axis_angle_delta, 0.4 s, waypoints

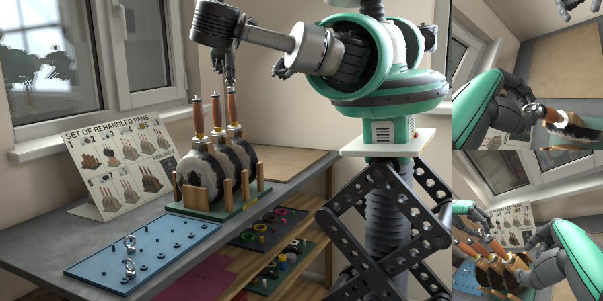R 389 -182 383, 1 88 -47, 100 -2 0, 21, tips 14 22 125, 15 72 126, 6 43 74, -10 40 66, -22 39 59. L 476 14 377, -3 -2 -100, -53 85 -1, 15, tips 15 -33 124, 23 -63 125, 6 -62 125, -10 -40 66, -21 -39 59. Base. Camera -275 1145 490, 55 -80 -25, -83 -56 -6

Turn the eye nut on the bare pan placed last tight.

right position: 0.0 0.0 0.0; thumb: 0.0 0.0 0.0; index: 0.0 0.0 0.0; middle: 0.0 0.0 0.0; ring: 0.0 0.0 0.0; little: 0.0 0.1 0.0
left position: 0.0 0.0 0.0; rotation: -0.09 0.45 0.89 0.2; gripper: 0.3; thumb: 0.0 -0.5 0.0; index: 0.0 0.8 0.0; middle: 0.0 0.7 0.0; ring: 0.0 0.0 0.1; little: 0.0 0.0 0.1
base: 0.0 0.0 0.0
